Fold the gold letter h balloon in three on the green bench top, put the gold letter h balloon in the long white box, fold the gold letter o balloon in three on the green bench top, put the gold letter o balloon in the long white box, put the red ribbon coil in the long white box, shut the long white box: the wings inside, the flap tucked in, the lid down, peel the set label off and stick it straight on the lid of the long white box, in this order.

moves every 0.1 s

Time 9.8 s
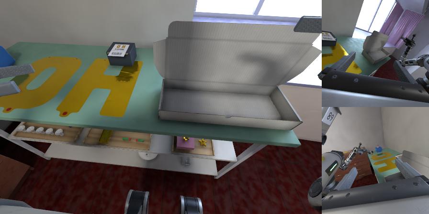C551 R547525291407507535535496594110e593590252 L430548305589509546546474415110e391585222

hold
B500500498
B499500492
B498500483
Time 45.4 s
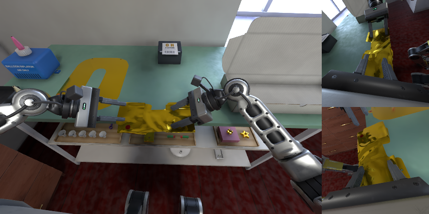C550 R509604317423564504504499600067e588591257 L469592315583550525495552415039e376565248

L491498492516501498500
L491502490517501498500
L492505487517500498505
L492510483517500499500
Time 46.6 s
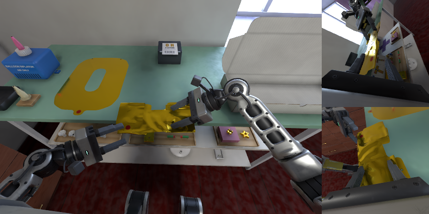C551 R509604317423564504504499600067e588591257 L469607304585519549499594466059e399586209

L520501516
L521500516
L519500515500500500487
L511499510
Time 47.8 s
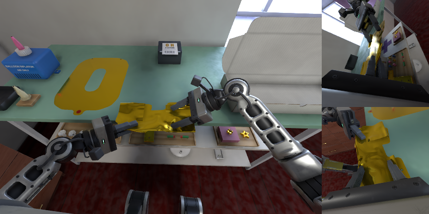C551 R509604317423564504504499600067e588591257 L479605311585520548498594466005e398591221

hold
L500500500
R501502499
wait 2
R501494500
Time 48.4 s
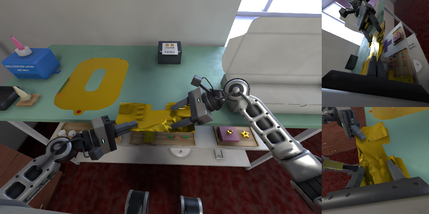C551 R509604317423564504504499600067e588591257 L478605311585519548498594466002e398591221

R501486500e499498505
R500482500
R500483499501500500494
R504487497507500499500
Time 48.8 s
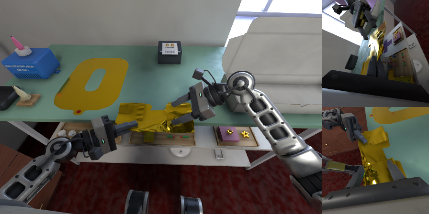C551 R509597317423564504504499600061e588590259 L478605311585519548498594466002e398591220

R509493496514501498494
R510495495517501498500
R510495494517500498494
R510496494517500498500
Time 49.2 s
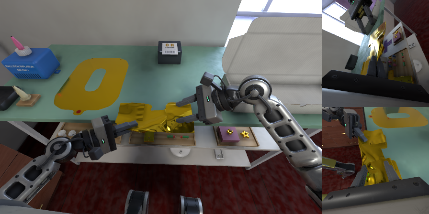C551 R513594315426564520505476597049e594590252 L478605311585519548498594466002e398591221

R510496495517501498494
R510495495517501498500
R510495494517500498494e510501475
R510496493517500498500
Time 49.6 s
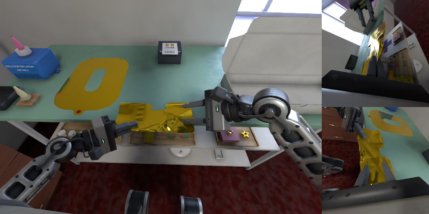C551 R517592313428560535505454588037e599590241 L478605311585519548498594466002e398591221

R509498492516501498500
R509502490516500499500
R508505487517500499507
R506510483517500499500
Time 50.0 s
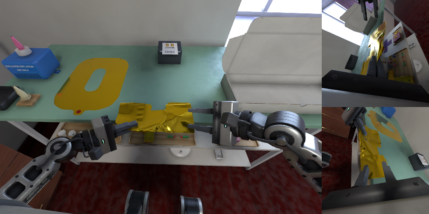C551 R522592308430550552503430571044e604588226 L478605311585519548498594466002e398591221

R505513480517500499506
R505516479517500500500
R504518480517500500508
R497521485517500500500
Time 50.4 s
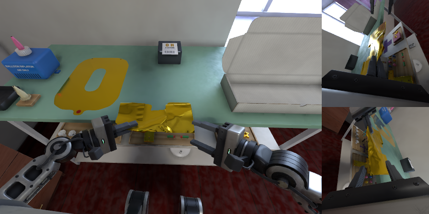C551 R524599299431535563502414551058e607582207 L478605311585519548498594466002e398591221

R488523493516500499500
R484518504511501500500
R482510513506500500500
R482504518
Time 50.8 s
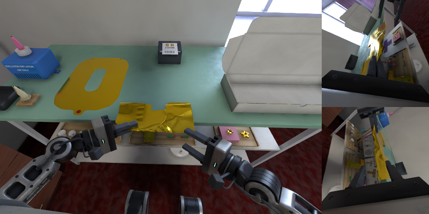C551 R519607299431524568502406535058e601588206 L478605311585519548498594466002e398591221

R483501520500500500503
R483500521
R484500520500500500486
R490499512
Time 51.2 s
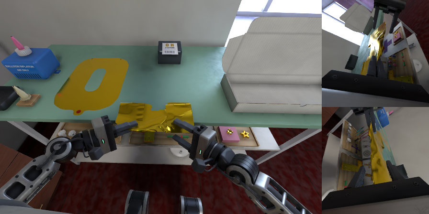C551 R511607308431524568502406534061e591597213 L478605311585520548498594466002e398590221

R497498503500500500469
R500497500
R500497499499500500460
R500497500500500500460
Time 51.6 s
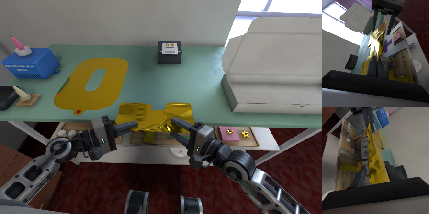C551 R509606310431524568501406534037e590597214 L478605311585519548498594466002e398591220

R500498500500500500463
R500498500
R500500500
R500501500
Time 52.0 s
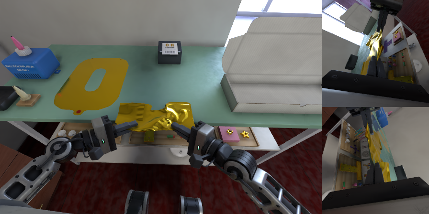C551 R509604310431523568502406534002e590598214 L478605311585519549498594466002e398591221

hold
hold
R500488502494500500500 L500487502494500500500
R500475504487500500500 L500474504488500500500
R500471506485500500500 L500472506485500500500
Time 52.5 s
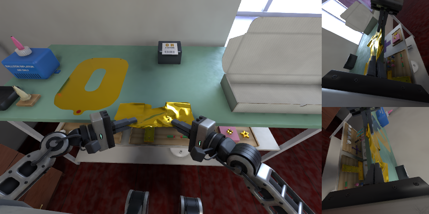C551 R509601310431528567502408540002e587599216 L478601312585523547498592460002e393587226

R500474508485500501500 L501474508484500500500
R500476510484500501500 L501475510483500500500
R500476511483500500500 L500476511483500500500
R500474513482500500500 L500474513483500500500
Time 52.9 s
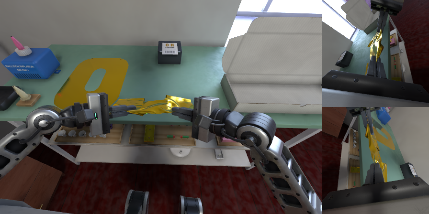C551 R509588315431544557503423563002e584601233 L479588316585536539497577436002e388584240

R501471516483500501500 L501471515483500500500
R501466519485500500500 L501466519484500500500
R501461520486500500500 L500460521487500501500
R501456520490500500500 L500456520491500500500e508487546
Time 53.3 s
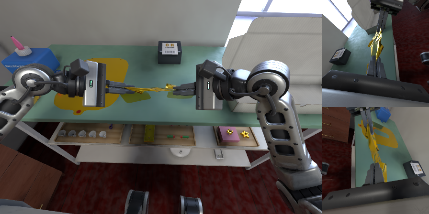C551 R510573322430556545504440580002e580594259 L479573324584545529496560420002e388579260

R500457517495500500500 L501457516495500500500e509488539
R500473509 L501473509498500500500
L500491503
L500499500500500499500
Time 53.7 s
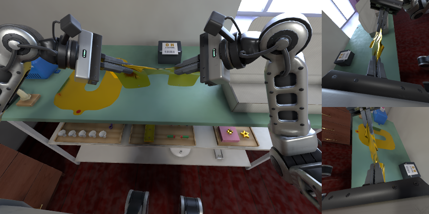C551 R510560327430558542504444583002e578586271 L479561329584547527496556417002e391575271

hold
hold
hold
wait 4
B502500499
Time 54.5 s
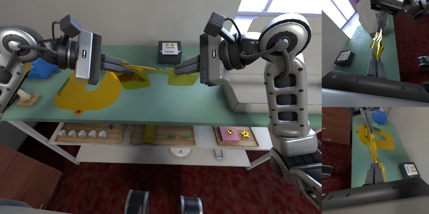C550 R510561327430558542504444583002e578586271 L479561329584546527496556417002e391575271

B511500494
R500500501 B523500489
B528500487
B522500490
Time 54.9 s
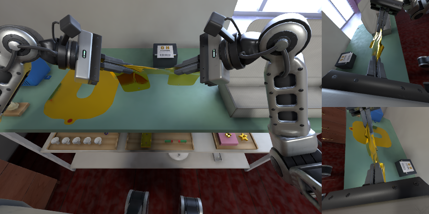C551 R510561327430558542504444583002e578586270 L479561329584546527496556417002e390575269

hold
hold
hold
hold
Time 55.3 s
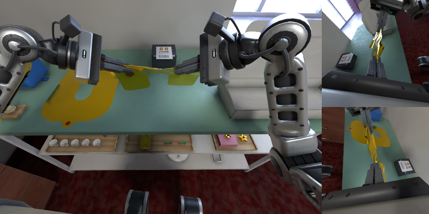C550 R510561327430558542504444583002e578586271 L479561329584546527496556417002e391575271

hold
hold
hold
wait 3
R522500502 L522500502
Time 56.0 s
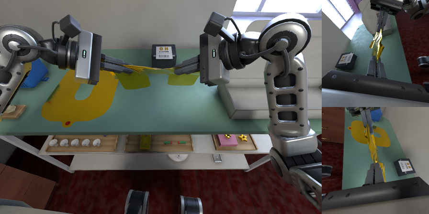C551 R511561327430558542503444583002e578586271 L480561329584546527496556417002e391575271

R545500505 L544500504
R554500506500499500500e527497485 L553499505500499500500
R551500506500499500500e523497486 L552499505
R551500505e522495487 L551500505500499500500
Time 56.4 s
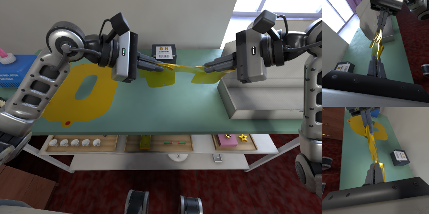C551 R534560329430558542503444583002e589585265 L503560331584546528496556417002e405578284

R552500505e521494487 L551500505500499500500
R551500506500499500500e520492489 L551500504
R551500506e519490491 L551500505500499500500
R552500506e517490493 L552500505
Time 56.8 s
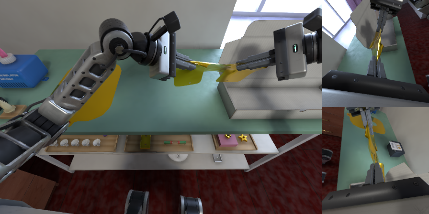C551 R554560331429557541502444583002e598582259 L523561332584547528497556417002e425579294

R551500505e517487493 L552499505
R551500505500499500500e523481491 L551500505500499499500
R551500506e523479493 L551500505
R551500506e521478494 L551500505500498500500
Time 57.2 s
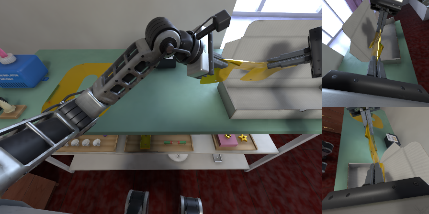C551 R580560333428557540501444583002e607574256 L549560334584546529498556417002e444576299

R551500506e519475496 L551500505
R551503507e514477501 L550502506
R549506509500499500500e512475504 L549506509
R547512512500500499500e508475509 L547512512501499500500e535485498
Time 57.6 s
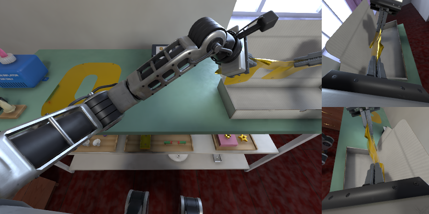C551 R602562337428557539501444583002e614564256 L572562337583547530499556417002e463571299

R545518514501501499500 L543518514e527478502
R534528513 L533527513501500499500e518484501
R521536508 L521535510500500499500e513498495
R511538497495501499500 L510537498496500499500
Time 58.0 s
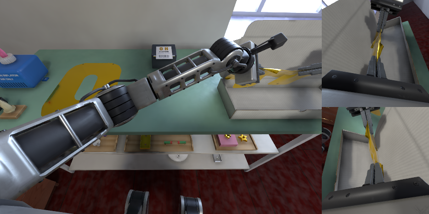C551 R615573341428557540501443582002e613558261 L584573341583546531499557418002e473565298

R504535487490500499500 L503536487490500500500
R500529481486500499500 L499530482485500500500
R500523480483500500500 L499524481483500500500
R500519482482500500500 L499520482482500500500
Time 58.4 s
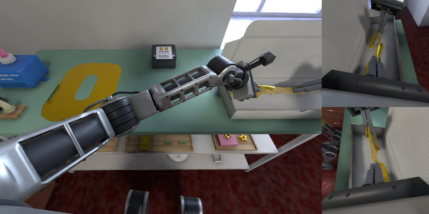C551 R616586333428564528501460592002e614560260 L585586334583551521499539408002e473571295

R500515485483500500500 L500516485483500500500
R500509491489500500500 L500509491490500500500
L500502497497500500500
hold
hold
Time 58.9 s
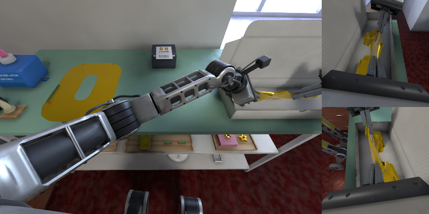C551 R616591329428567517501476597002e613559261 L585590329583554513499524403002e474572294

R500500500500500500511 L500500500500500500511
hold
R500500500500500500513 L500500500500500500513
hold
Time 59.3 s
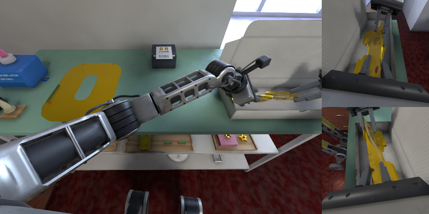C551 R616591329428567517501476597024e613559261 L585590329583554513499524403025e474572294

L499500500
R506492499 L493493499
R513481497501500500500 L485483497501500500500
R514471495505500499500 L484474496505500500500
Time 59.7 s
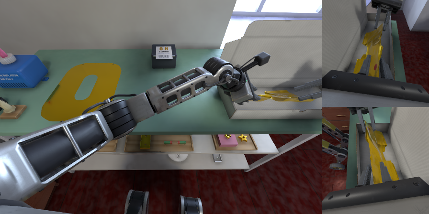C551 R619587329428567518501475597025e614556262 L582587329583554513499525403026e471573295

R511467494510500499500e513492483 L489468494510500500500
R507464493514500500500e516495474 L495463492513500500500
R503463492516500501500e516497472 L499460492516500500500
R501473494512500501500 L500471495512500500500
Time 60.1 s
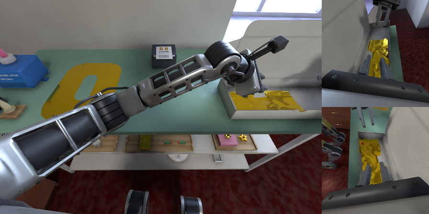C551 R622571326429563531501457590025e620553252 L578571326583550523499543410026e467570299

R500488498 L500489498505500500500
hold
hold
hold
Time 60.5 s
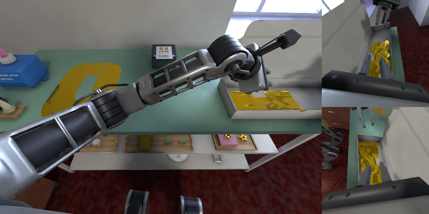C551 R622568325428561533501453588025e621553250 L578568325583549526500547412026e467569299

L500500500
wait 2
B495500503
B483500512
B468499523
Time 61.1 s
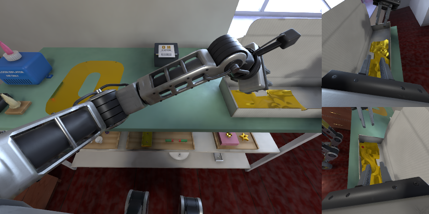C551 R622568325428561533501454589025e621553250 L578568325583549526499547412026e468569301

B459499530
L500499499 B460499530
B470499522
B486500510
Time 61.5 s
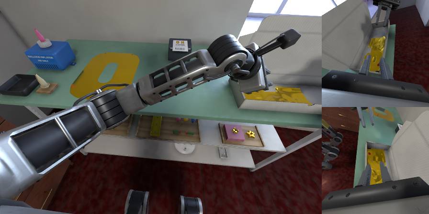C550 R622568325428561533501453588025e621553251 L579568325583549526500547412026e467569300

L501501501
hold
hold
hold
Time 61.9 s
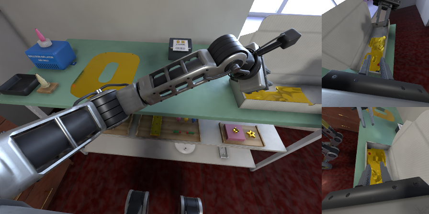C551 R622568325428561533501453588025e621553250 L578568325583549526500547412026e467569299

hold
R479500501500500501500 L478500502500501500500
R458500502501500502500 L456500504
R450500502501501502500 L447500506501501500500
